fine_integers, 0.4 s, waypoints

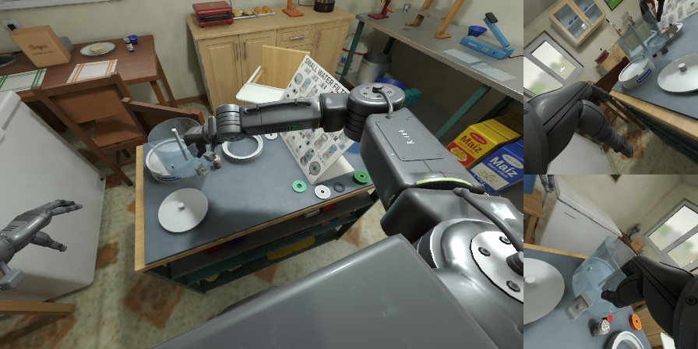R 565 9 177, 15 16 -98, 71 67 22, 0, tips 13 33 104, 18 43 106, 4 42 104, -10 44 102, -22 50 92. L 460 345 158, 28 -13 -95, -87 39 -31, 81, tips 13 10 103, 18 -89 104, 3 -90 105, -11 -90 102, -24 -88 86. Base. Head -22 54. Camera 122 -26 616, 55 -22 -81, -37 -93 0
56463,913,17698,12089,27970,3205,0,1339,3293,10401,1783,4313,10568,381,4218,10375,-1043,4351,10177,-2235,4987,9181,45967,34494,15844,-15963,24765,-3967,8060,1265,1033,10331,1773,-8903,10426,333,-8952,10525,-1054,-9010,10210,-2364,-8788,8574,0,0,0,-3790,9374

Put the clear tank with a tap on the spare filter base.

61976,9835,18161,18980,22970,2800,0,1616,6026,9007,1581,2584,9720,394,3918,10225,-961,4054,10000,-2222,4953,9177,45965,34536,15833,-15959,24765,-3979,8060,1265,1033,10331,1774,-8903,10426,333,-8952,10525,-1054,-9010,10210,-2364,-8788,8574,1,0,0,-3790,9374
